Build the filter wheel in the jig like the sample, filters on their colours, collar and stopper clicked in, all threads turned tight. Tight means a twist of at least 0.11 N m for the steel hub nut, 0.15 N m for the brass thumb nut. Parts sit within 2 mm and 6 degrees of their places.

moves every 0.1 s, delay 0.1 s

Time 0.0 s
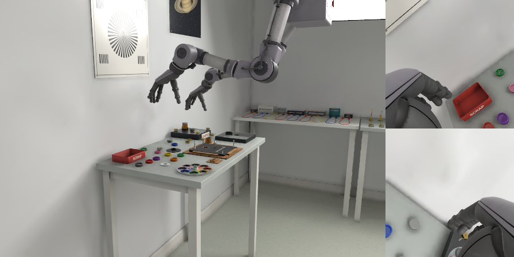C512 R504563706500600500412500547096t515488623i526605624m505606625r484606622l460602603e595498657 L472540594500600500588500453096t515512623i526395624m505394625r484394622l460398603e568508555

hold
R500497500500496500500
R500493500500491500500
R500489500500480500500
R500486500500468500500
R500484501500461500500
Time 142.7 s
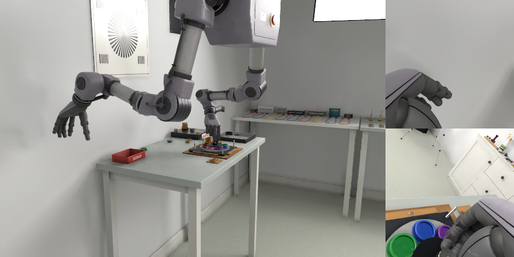C512 R529598657500600501514501401020t515529624i522564625m505563625r489540562l473538556e572529624 L393567538500600500584500446096t515512623i526395624m505394625r484394622l460398603e485534492

R500500499500552500500t502513497m500496499r500500497l500500498
R500500499499555501500
R500500499499556501500i500494499r500501497l500501498
R500500499500556501500
R499501499500557501500
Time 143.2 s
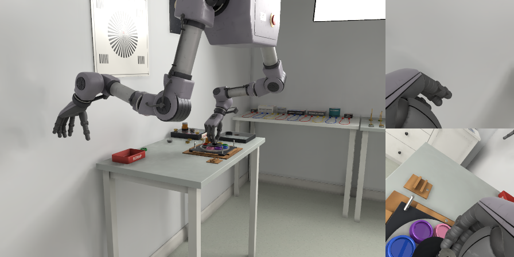C512 R529598657501600500427501431020t514529624i522564625m505564625r488541558l473538553e597521627 L393567538500600500584500446096t515512623i526395624m505394625r484394622l460398603e485534491

R499501499500555501500t502512497m500495498r500501499l500501498
R499500499500555501500
R499500499501555501500
R499500499501554501500r500501499l500501499
R499500500501553501500
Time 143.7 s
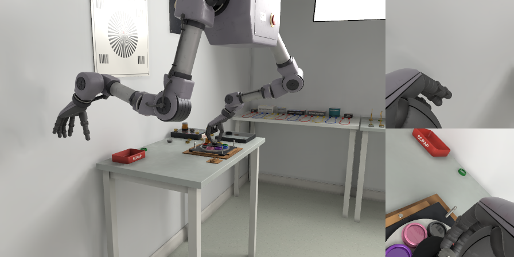C512 R529598657501600499403501524020t514530624i522564626m505564625r488542556l472539551e612519611 L393567538500600500584500446096t515512623i526395624m505394625r484394622l460398603e485534491

R499501500501554500500
R498501500501555500500
R498500500501556500500
R499500501501556499500
R499500501501557499500
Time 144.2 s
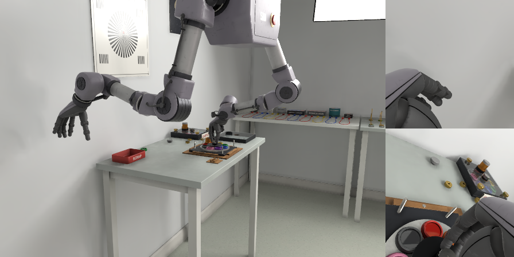C512 R529598657499600499476501597020t514529624i522564626m505564625r488543556l472540551e596531583 L393567538500600500584500446096t515512623i526395624m505394625r484394622l460398603e485534492

R499500501501556499500
R500500501501556499500
R500500501500556499500
R500500501500555499500
R500500501500556499500
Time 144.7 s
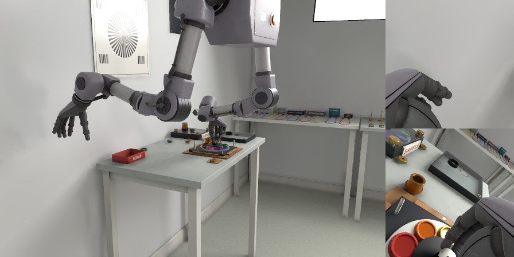C512 R529598658498600500562501578020t514529625i522564626m505564625r488543556l472540551e576536582 L393567537500600500584500446096t515512623i526395624m505394625r484394622l460398603e485534492

R500500501499543499500
R500500500499519499500
R500500500500505499500
R500500500500501499500
Rt503511497m500496499
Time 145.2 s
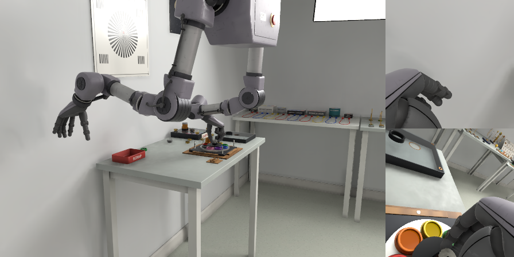C512 R529598658499600501592501540020t514529625i522564626m505564625r488543556l472540551e564537591 L393567538500600500584500446096t515512623i526395624m505394625r484394622l460398603e485534492

R500500500500499500500t501505499i500497499m500498499
R500500500500497500500t499500500i500501500m500500499
R500500500500493500500t500499500m500501500
R500499500500489500500
R500499500500475500500t500499500i500501500m500501500
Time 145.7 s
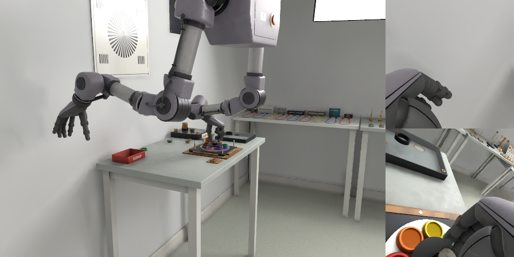C512 R529598658499600501589500546023t514528625i522565626m505565625r488543556l472540551e564537590 L393567538500600500584500446096t515512623i526395624m505394625r484394622l460398603e485534492

R499498500500457500500t500499500i500502500m500502500
R500499499500445500500t500496500i500504500m500504500
R500499499500441500500m500502500
R500499499501439500500t500498500r500499502l500499502
R500499499501440501500t501500500r500498506l500499504
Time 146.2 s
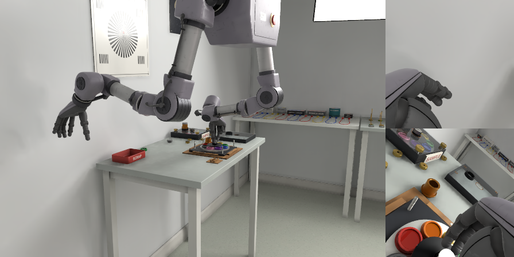C512 R528598658500600499524501597030t514524625i522569626m505568625r488543556l472540551e581535581 L393567537500600500584500446096t515512623i526395624m505394625r484394622l460398603e485534492

R501499499500440501500t501501500i500499500r500497507l500499504
R501499500500440501500r500498506l500499505
R500499500500441501500r500500504l500499504
R500499500500444501500r500500503l500499504
R500499500500445501500
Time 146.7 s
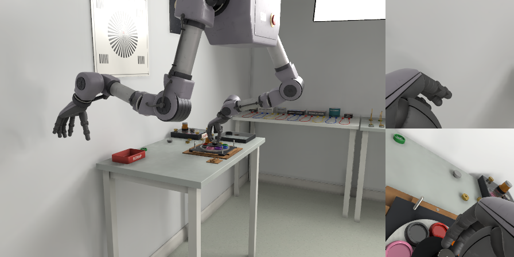C512 R529598657501600500426501567029t515525625i522568626m505568625r489540564l473538558e605527590 L393567538500600500584500446096t515512623i526395624m505394625r484394622l460398603e485534492

R500499500499446501500r500500501
R500499500499446501500
R500499500499445501500
R500499500499443500500
R500499500499442500500
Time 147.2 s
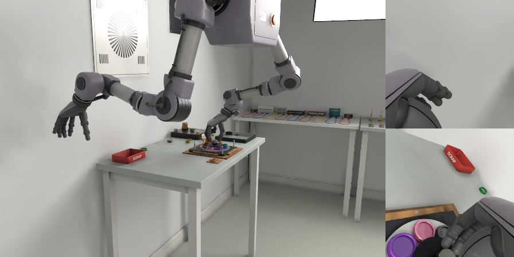C512 R529598657500600502404501474029t515525625i522568626m505568625r489540566l473538559e611517618 L393567538500600500584500446096t515512623i526395624m505394625r484394622l460398603e485534492

R500499500498441500500
R500499501498440499500
R499500501499439499500
R499501500499440499500
R500501500499445499500
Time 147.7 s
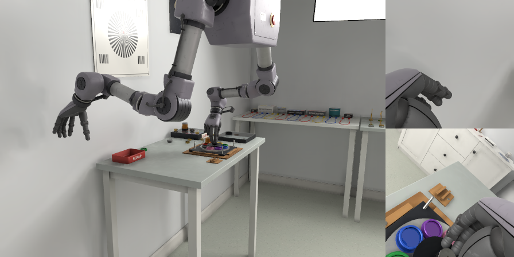C512 R529598657499600501477501403029t515525625i522568626m505568625r489540566l473538559e588524627 L393567538500600500584500446096t515512623i526395624m505394625r484394622l460398603e485534492

R499500500499466499500
hold
R501499500500498498500
hold
hold
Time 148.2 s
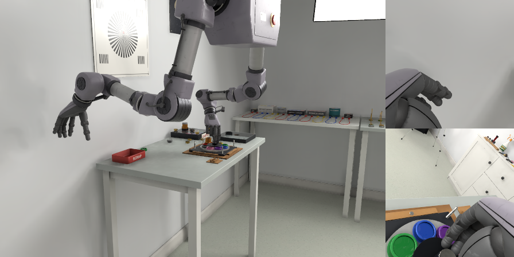C512 R529598657500600500517500402029t515525625i522568626m505568625r489540566l473538559e572529624 L393567538500600500584500446096t515512623i526395624m505394625r484394622l460398603e485534492

Rt500504499i500497499m500498500
Rt500507499i499494499m500495500
Rt500506500
Rt501500500i500496500m500495500
Rt500499500i500501500m500495500
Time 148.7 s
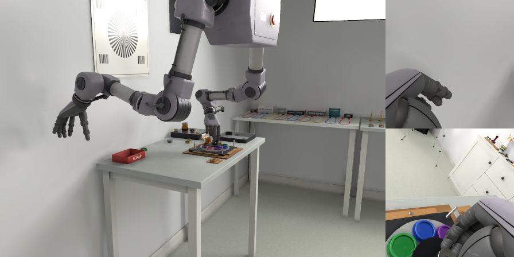C512 R529598657500600500517500402022t515527625i522564625m505564625r489540566l473538559e572529624 L393567538500600500584500446096t515512623i526395624m505394625r484394622l460398603e485534492

Rt500505499i500499500m500499500
Rt500511498i500498500m500499499r500500499l500500499
Rt501512497i500497499m500498498r500500497l500500497
R501501500500505500500t501509498
R501501499500525500500t501509498r500500497l500500498
R501501499500544500500r500500497l500500498
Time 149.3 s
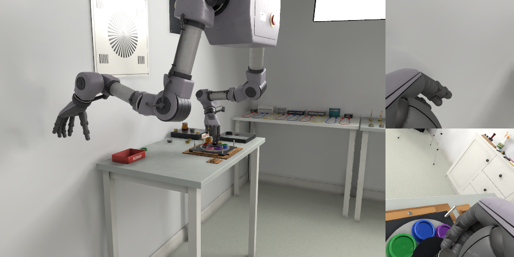C512 R529598658500600500511500401020t514528624i522564625m505563625r489540563l473538557e573529624 L393567538500600500584500446096t515512623i526395624m505394625r484394622l460398603e485534492

R501500499500554501500t502510498i500496499m500496499l500500498
R500500498500557501500t502511497i500495499r500500497l500500498
R500500498499557501500t502512497m500495498l500501498
R499501498499556501500r500501497l500501498
R499501498500557501500t503512497l500501498
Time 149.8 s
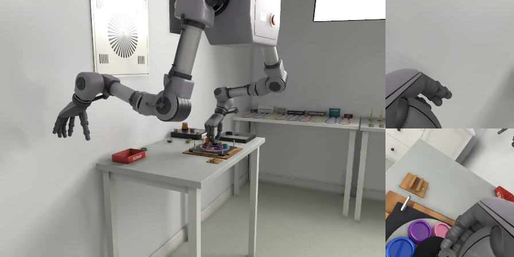C512 R529598657501600500424501435020t514529624i522564625m505564625r489540559l473539553e598521626 L393567538500600500584500446096t515512623i526395624m505394625r484394622l460398603e485534491

R499500498500557501500r500501498l500501498
R499500499500555502500
R499501499501554502500
R498500499501554501500r500502499l500501499
R498500499501554500500
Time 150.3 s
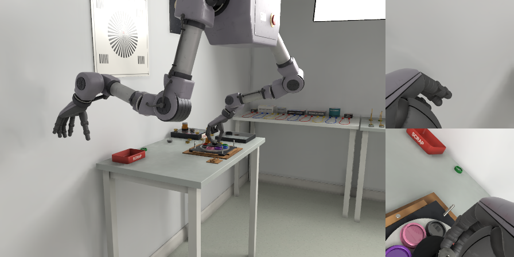C512 R529599657500600499404500528020t515529624i522564625m505563625r488541556l472540551e612520609 L393567538500600500584500446096t515512623i526395624m505394625r484394622l460398603e485534491

R498500500501555500500
R498500500501555500500
R498500500501556500500
R498500501501556500500
R499500501501557500500
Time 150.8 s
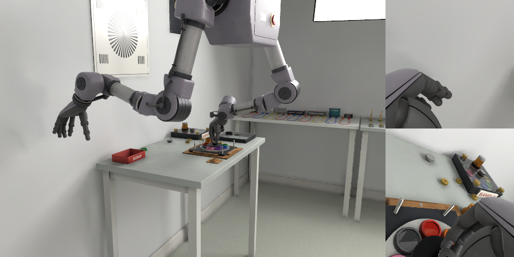C512 R529599657499600499472501596020t515529624i522564625m505563625r488543556l472540550e599530585 L393567538500600500584500446096t515512623i526395624m505394625r484394622l460398603e485534492

R499500501501557499500
R499500501500556499500
R499500502500555499500
R500500502500556499500
R500500501500554499500
